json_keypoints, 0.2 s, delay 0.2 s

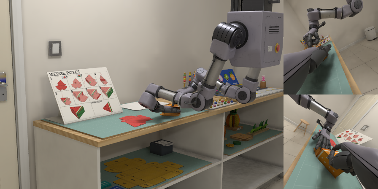R 490 -100 843, 12 28 -95, 38 87 30, 0, tips 33 78 94, 26 110 121, 5 40 64, -11 37 59, -27 36 54. L 455 57 780, -15 -32 -94, -1 95 -32, 30, tips 56 -104 74, 30 -143 97, 5 -154 101, -20 -145 98, -44 -122 85. Base. Camera -736 1781 1297, 62 -77 -17, -78 -63 0
{"right": {"points": [475.6, -133.2, 957.0, 486.0, -108.5, 839.6, 493.7, -91.0, 845.7], "thumb": [32.6, 77.9, 94.3], "index": [26.5, 110.1, 121.0], "middle": [5.0, 40.0, 63.7], "ring": [-11.2, 37.0, 59.0], "little": [-26.8, 36.0, 54.5]}, "left": {"points": [473.4, 95.5, 892.5, 455.0, 81.1, 772.1, 455.4, 33.6, 788.2], "thumb": [55.8, -103.7, 74.4], "index": [30.3, -143.1, 96.8], "middle": [5.0, -154.4, 101.1], "ring": [-20.1, -144.9, 97.9], "little": [-44.2, -121.8, 84.8]}, "base": [0.0, 0.0, 0.000]}

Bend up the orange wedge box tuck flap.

{"right": {"points": [474.2, -130.9, 949.4, 483.0, -110.5, 831.0, 490.7, -92.8, 836.3], "thumb": [33.0, 78.0, 94.9], "index": [25.4, 94.4, 125.3], "middle": [5.0, 40.0, 63.6], "ring": [-11.0, 37.1, 58.9], "little": [-26.7, 35.8, 54.6]}, "left": {"points": [454.9, 157.5, 887.6, 451.2, 138.3, 766.6, 451.4, 91.6, 784.3], "thumb": [55.7, -103.7, 74.3], "index": [29.7, -142.7, 97.5], "middle": [5.0, -154.0, 101.5], "ring": [-20.1, -144.9, 97.4], "little": [-44.4, -122.3, 84.2]}}
